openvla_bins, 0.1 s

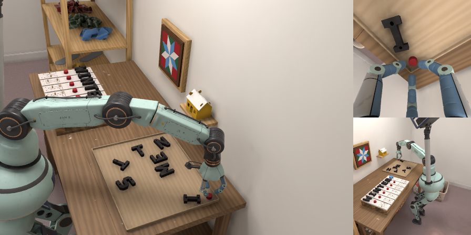R 132 286 1386, 0 81 59, 65 -44 61, 32, tips 0 -24 146, 20 12 146, -21 12 146. Base. Camera 1077, 9 -81 -58

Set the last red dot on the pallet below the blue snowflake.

128 130 130 128 128 128 57 128 128 128 128 128 128 128 128 128 128 128 128
